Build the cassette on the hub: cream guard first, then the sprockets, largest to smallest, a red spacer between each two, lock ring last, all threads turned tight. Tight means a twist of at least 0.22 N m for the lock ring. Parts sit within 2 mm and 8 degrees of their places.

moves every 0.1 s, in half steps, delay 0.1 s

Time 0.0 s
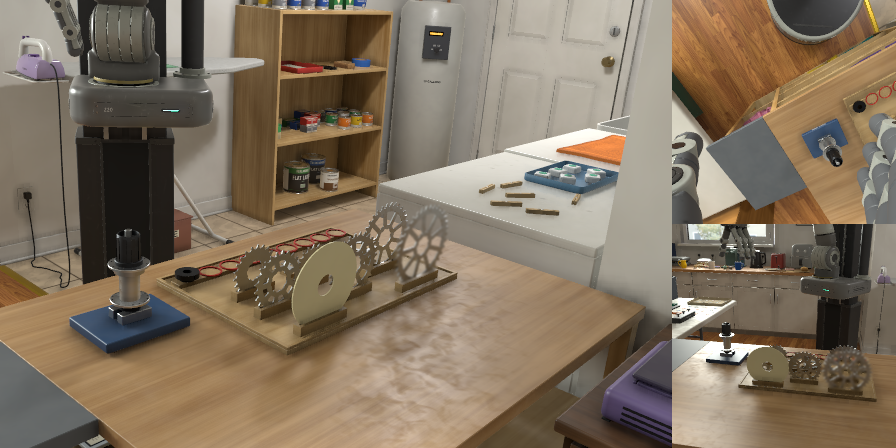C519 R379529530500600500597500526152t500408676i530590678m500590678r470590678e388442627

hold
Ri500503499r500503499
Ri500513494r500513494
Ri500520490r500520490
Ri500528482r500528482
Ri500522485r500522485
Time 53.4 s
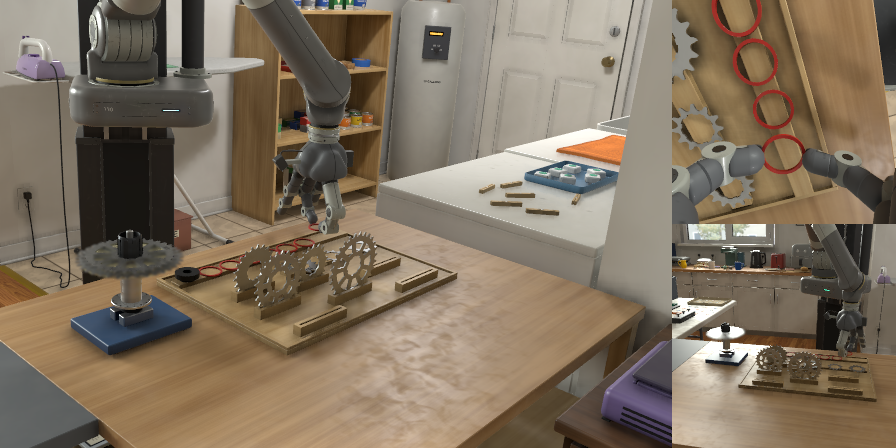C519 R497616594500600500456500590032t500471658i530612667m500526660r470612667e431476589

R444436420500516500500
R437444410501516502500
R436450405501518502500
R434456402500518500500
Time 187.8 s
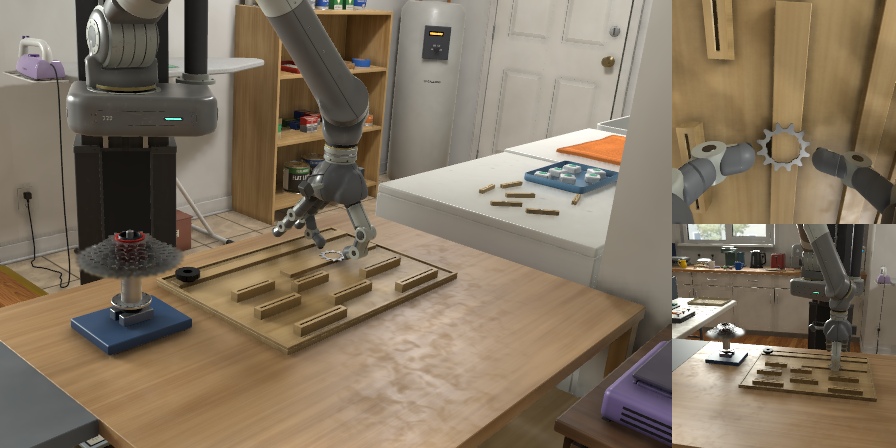C519 R505623573500600500426500568050t500462660i530622659m500535662r470625657e443477574

hold
R500502500
hold
hold
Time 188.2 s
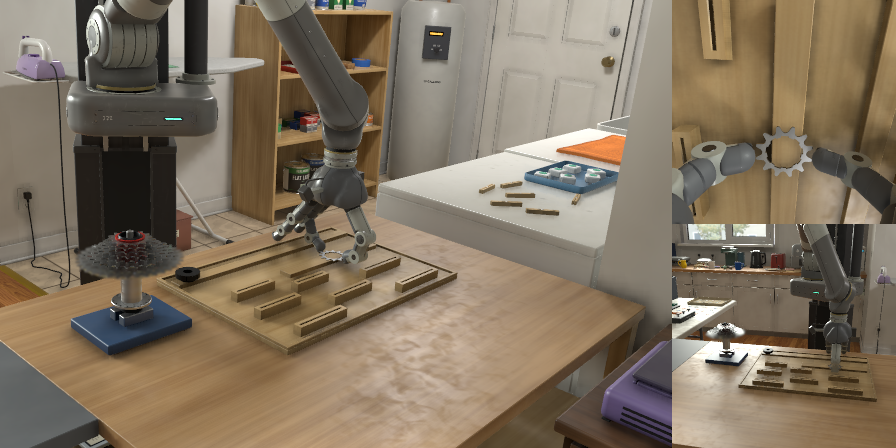C519 R505624573500600500426500568050t500462660i530622659m500535662r470625657e444477574

hold
R498500501
R498502501
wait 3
Rt500509498i500503497m500492498
Rt500512498m500488498
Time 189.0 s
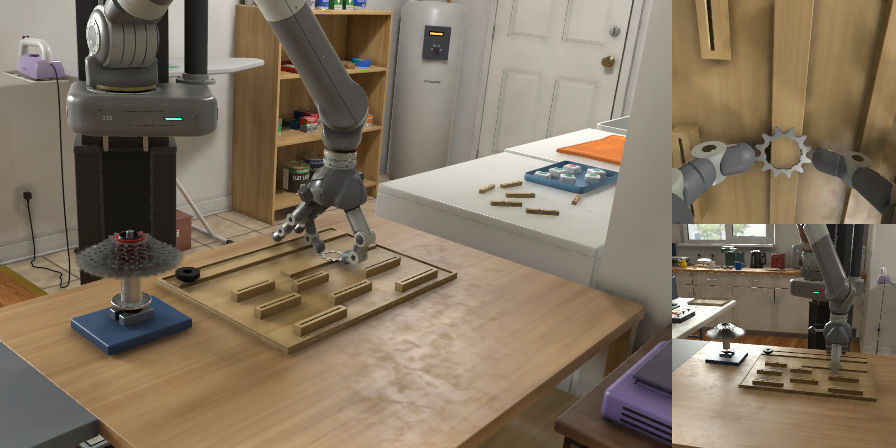C519 R505624573500600500426500568050t500462660i530622659m500535662r470625657e444478574

hold
R497502500t500499499i500503497m500500499
Rt500500497i500499500m500497497r500495505
Ri500496503r500493506
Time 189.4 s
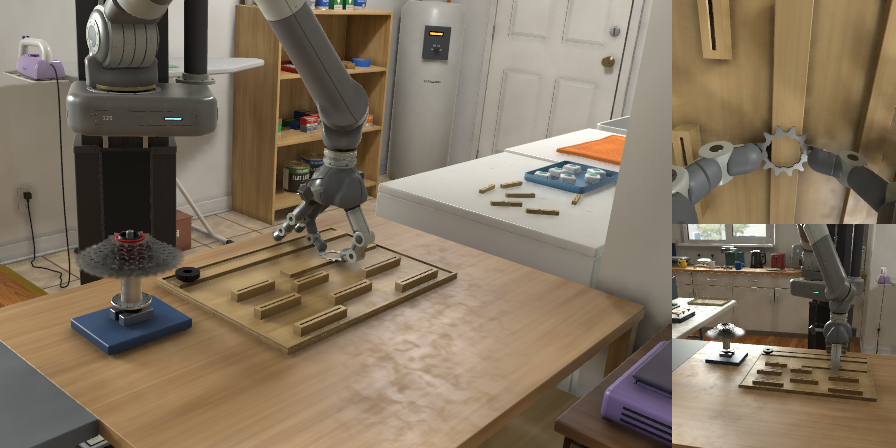C519 R505624573500600500426500568040t500468659i530621660m500531661r470625657e444477574

R500500500i500495504r500493506
R500496500t500501499i500497503r500492506
R499486498i500497502r500492506
R495470496500504500500r500492506
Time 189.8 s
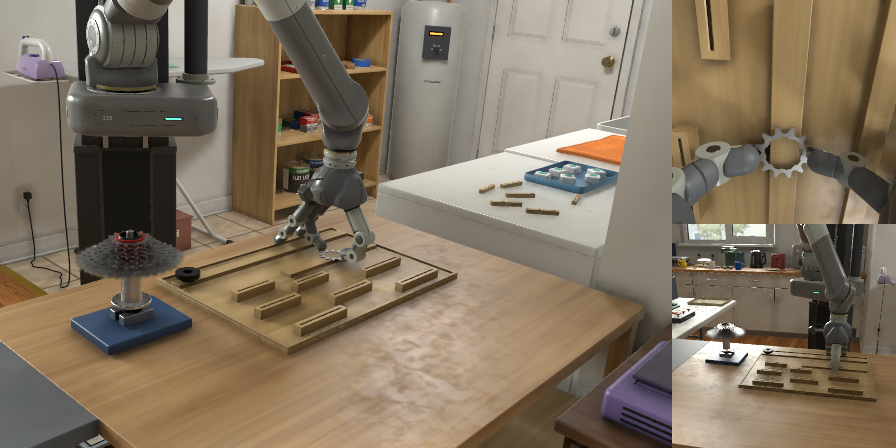C519 R505624573500600500426500568041t500466657i530614666m500531659r470617663e444477574

R484452484500514500500i500498501r500493505
R467436467500524500500i500495503
R448428446500532500500
R432432430500540500500t500504499i500494503m500495499
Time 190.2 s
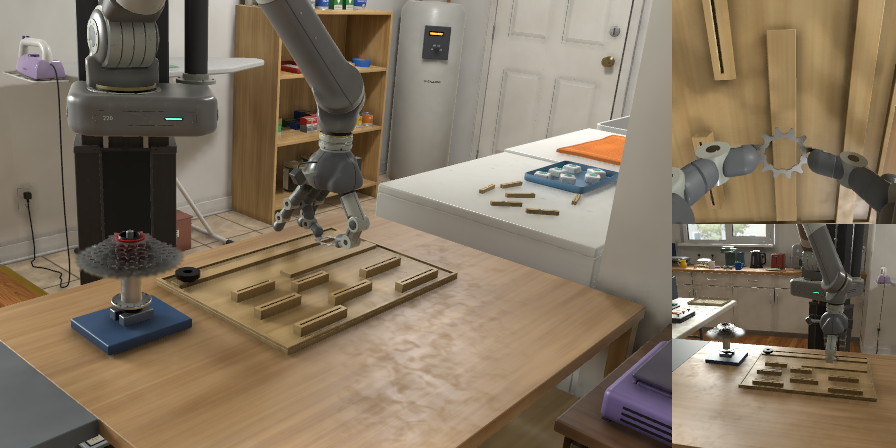C519 R501614569500600500434500575041t500466657i530611668m500531659r470608670e437471575

R425438421500544500500i500495503
R421446418501544502500i500495503
R420450417501542502500
R419454415500542500500
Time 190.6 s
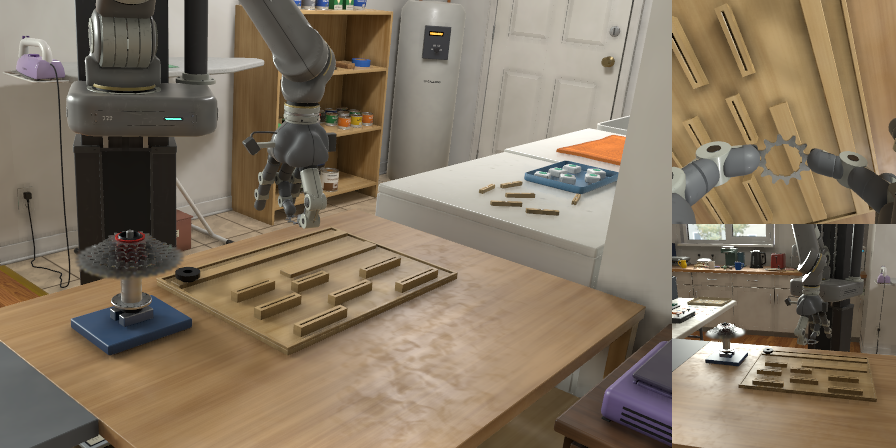C519 R485600553500600500461500592041t500467657i530604672m500531660r470608670e421461577

R416456415500544500500
R416460415501544502500
R417462412501544502500
R415466413500544503500e471492503
